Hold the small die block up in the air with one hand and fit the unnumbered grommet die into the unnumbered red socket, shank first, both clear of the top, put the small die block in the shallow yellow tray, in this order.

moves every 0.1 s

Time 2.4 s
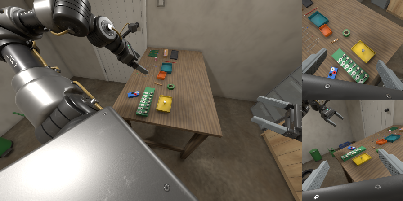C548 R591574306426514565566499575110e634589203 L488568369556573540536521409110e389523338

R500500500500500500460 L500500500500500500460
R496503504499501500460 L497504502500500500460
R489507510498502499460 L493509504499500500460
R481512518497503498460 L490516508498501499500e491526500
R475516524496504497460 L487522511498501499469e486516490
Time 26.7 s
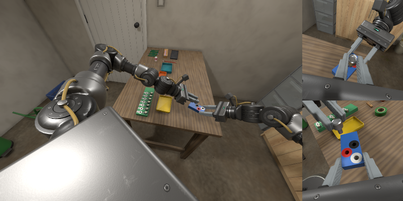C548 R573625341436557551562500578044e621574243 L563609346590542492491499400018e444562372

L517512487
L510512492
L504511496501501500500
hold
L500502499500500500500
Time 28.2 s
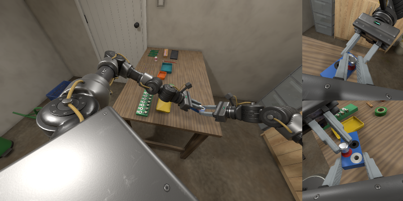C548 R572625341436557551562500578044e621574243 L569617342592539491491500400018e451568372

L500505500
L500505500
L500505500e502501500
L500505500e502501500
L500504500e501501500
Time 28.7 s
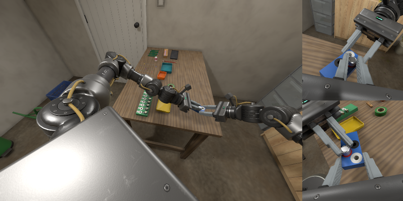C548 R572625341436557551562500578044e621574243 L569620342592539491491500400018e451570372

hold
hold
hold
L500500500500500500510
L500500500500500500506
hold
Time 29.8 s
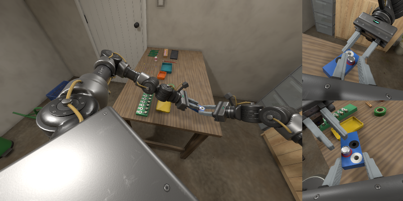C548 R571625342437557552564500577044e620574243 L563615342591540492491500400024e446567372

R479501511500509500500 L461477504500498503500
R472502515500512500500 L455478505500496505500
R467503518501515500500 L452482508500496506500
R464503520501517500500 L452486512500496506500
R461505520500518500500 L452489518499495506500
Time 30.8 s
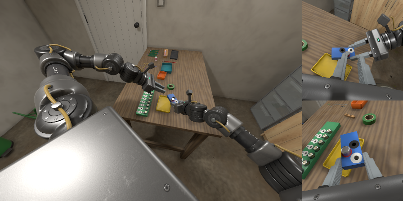C548 R535631362476557578596500529044e597590258 L515603362582557506507499400024e398554354

R465515518500517500500 L458497534500495507500
R471517515500516500500 L458498534499495506500
R478517511500513499500 L461498532499496506500e484504484
R485517507501509499500 L467498529500496506500
R492516504501505500500 L475499523500497504500
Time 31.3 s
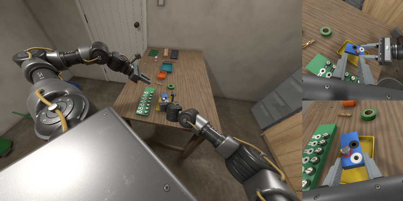C548 R523640368495557582600500506044e577596266 L495601378575565511515499401024e387554344

R497512502 L483500516500498503500
R499508500 L490499509
hold
hold
L501500500
hold
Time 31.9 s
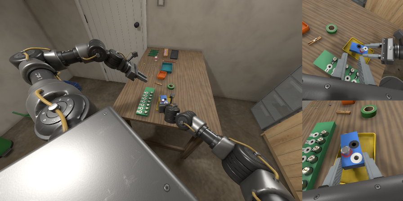C548 R522643369495557582600500506044e574597266 L491601382574567512516500401024e386554342

R500503500
R500508499
R500511499500500500500
R500511499
R500509500
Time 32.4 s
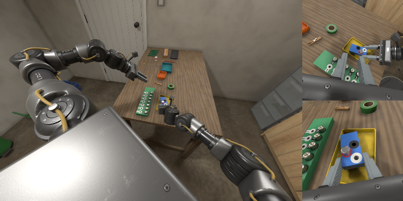C548 R522648369495557582600500506044e573598265 L491601382574567512516500401024e386554342

R500506500
hold
hold
hold
R500500500500500500511
hold
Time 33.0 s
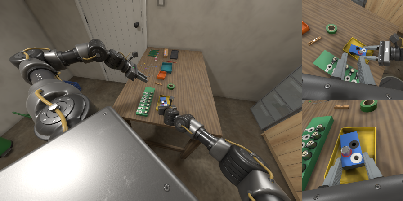C548 R522649369495557582600500506050e572599265 L491601382574567512516500401024e386554342

hold
hold
R500499499
R500495498
R501489495
R502481491
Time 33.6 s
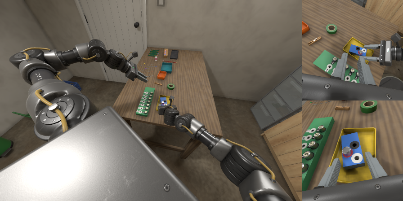C548 R522646368495557582600500506055e574599265 L491601382574567512516500401024e386554342

R504476486500499500500
R505472478500496500500
R506471472500493500500
R507475472500492500500e528501484
R506480475500493500500 Le501501501
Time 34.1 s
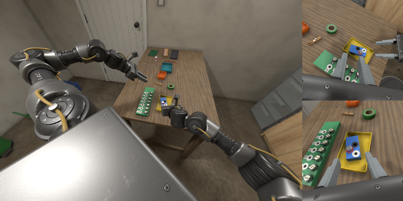C548 R525633356489557581599500514055e587598260 L491601382574567512516500401024e386554342

R505487481500495500500
R503493487499497500500
R502497493499498500500
hold
hold
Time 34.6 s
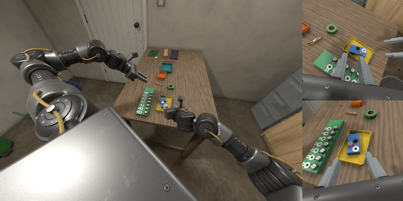C548 R526629350484557580598500520055e592598257 L491601382574567512516500401024e386555342

hold
hold
hold
hold
hold
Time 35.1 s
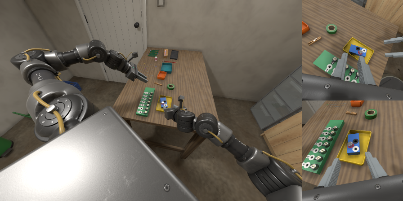C548 R526629350484557580598500520055e592598257 L491601382574567512516500401024e386555342

hold
hold
hold
hold
hold
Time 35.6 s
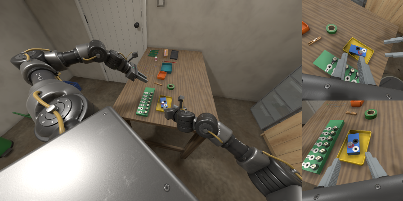C548 R526629350484557580598500520055e592598257 L491601382574567512516500401024e386555342

done
